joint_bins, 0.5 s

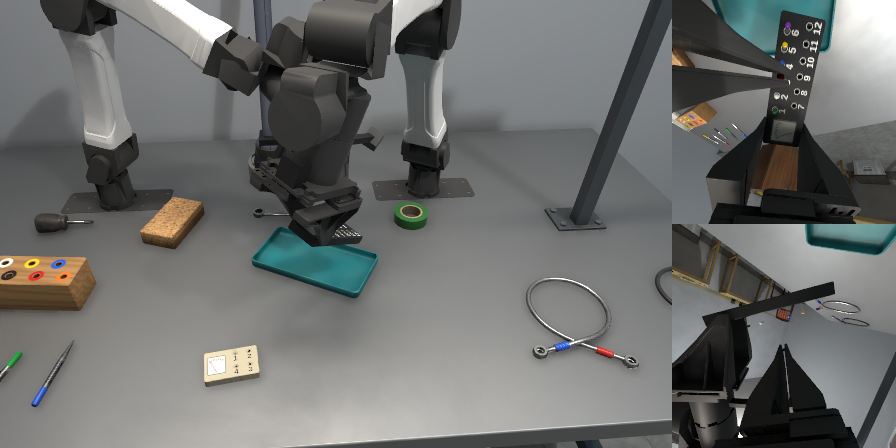R joints 71 6 113 -5 120 -19, 307 109 170, 73 57 -37, -67 54 -50, 4. L joints 32 21 72 72 75 -12, 369 71 156, 8 -35 -93, 73 66 -18, 44. Camera 868 60 548, -79 6 -61, 8 100 0

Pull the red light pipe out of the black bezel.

144 88 155 140 137 133 0 132 137 120 133 131 110 117
